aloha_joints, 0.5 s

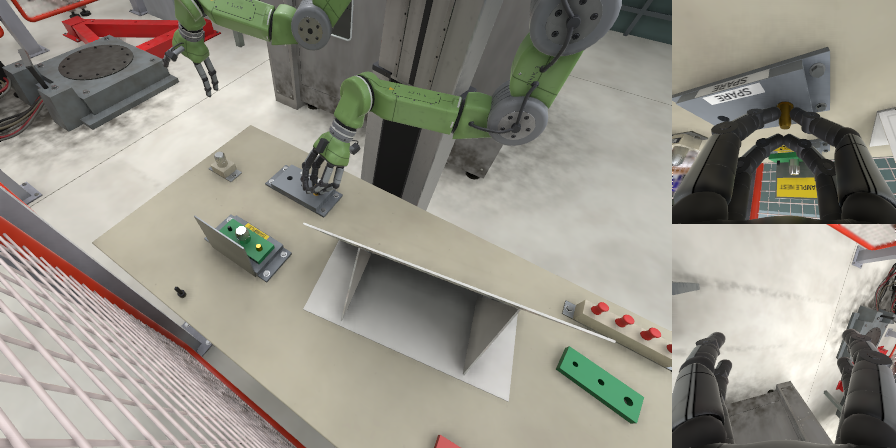R joints 53 -30 54 79 144 93 166, 306 -559 116, 13 -42 -90, 36 -83 43, 126, tips 18 -74 147, 18 74 147, -18 74 147, -18 -74 147. L joints -64 -39 25 105 -3 -86 -4, 298 6 48, 54 -7 -84, 13 99 0, 9, tips 18 14 146, 18 -11 146, -18 -6 147, -18 6 147. Torso joints 831. Base. Camera 633 427 643, -41 -41 -82, -72 69 1
[-1.123, -0.689, 0.437, 1.824, -0.053, -1.508, -0.067, 0.07, 0.018, 0.014, 0.146, 0.018, -0.011, 0.146, -0.018, -0.006, 0.147, -0.018, 0.006, 0.147, 0.927, -0.527, 0.935, 1.381, 2.505, 1.628, 2.900, 1.00, 0.018, -0.074, 0.147, 0.018, 0.074, 0.147, -0.018, 0.074, 0.147, -0.018, -0.074, 0.147, 0.831, 0.000, 0.000, 0.000]

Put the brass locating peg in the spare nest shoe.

[-1.122, -0.687, 0.435, 1.821, -0.055, -1.505, -0.067, 0.23, 0.018, 0.023, 0.146, 0.018, -0.023, 0.146, -0.018, -0.021, 0.146, -0.018, 0.021, 0.146, 0.927, -0.527, 0.935, 1.382, 2.506, 1.627, 2.900, 1.00, 0.018, -0.074, 0.147, 0.018, 0.074, 0.147, -0.018, 0.074, 0.147, -0.018, -0.074, 0.147, 0.831, 0.000, 0.000, 0.000]
